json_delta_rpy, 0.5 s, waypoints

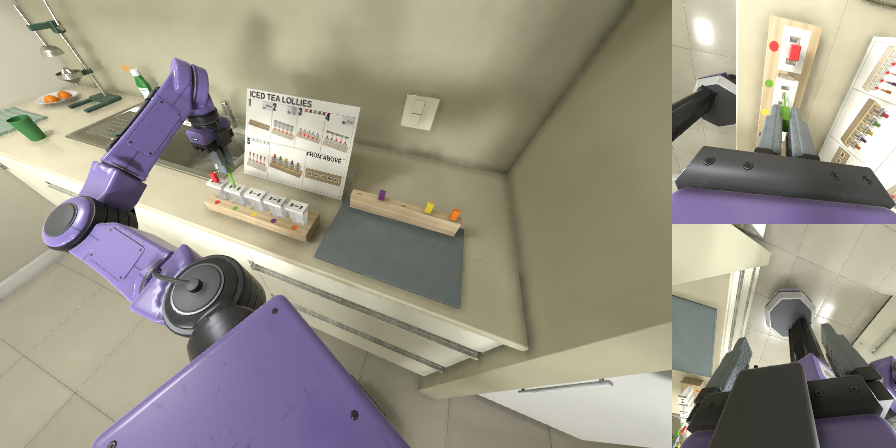R 327 -233 319, 0 0 -100, -57 -82 0, 94. L 246 660 180, 0 0 -100, 91 41 0, 12. Head 46 50. Camera 103 56 562, 44 47 -77, 72 -69 0

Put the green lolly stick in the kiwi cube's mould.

{"right": {"position": {"x": -0.1, "y": 0.1, "z": 0.0}}, "left": {"position": {"x": -0.5, "y": -0.1, "z": -47.3}, "rotation": {"roll": -0.1, "pitch": -0.1, "yaw": 0.0}, "grip": 0.09}}
